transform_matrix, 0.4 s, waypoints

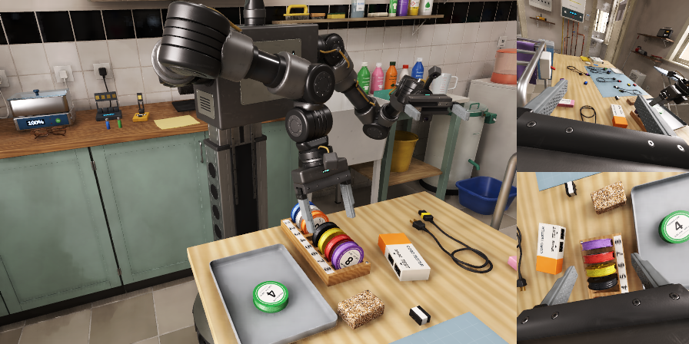R 534 -130 120, 35 3 -94, -15 -99 -9, 88. L 504 265 271, 81 -58 -7, -58 -81 2, 110. Base. Camera 984 -585 509, -78 48 -40, 54 84 -3
right matrix: 0.926 -0.146 0.347 0.534 -0.167 -0.986 0.031 -0.130 0.338 -0.087 -0.937 0.120; gripper: 0.088
left matrix: 0.068 -0.581 0.811 0.504 -0.025 -0.813 -0.581 0.265 0.997 0.019 -0.070 0.271; gripper: 0.110
base: 0.000 0.000 0.000

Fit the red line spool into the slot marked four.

right matrix: 0.941 -0.204 0.270 0.532 -0.217 -0.976 0.021 -0.109 0.259 -0.078 -0.963 0.123
left matrix: 0.068 -0.582 0.810 0.504 -0.025 -0.813 -0.582 0.265 0.997 0.019 -0.070 0.271
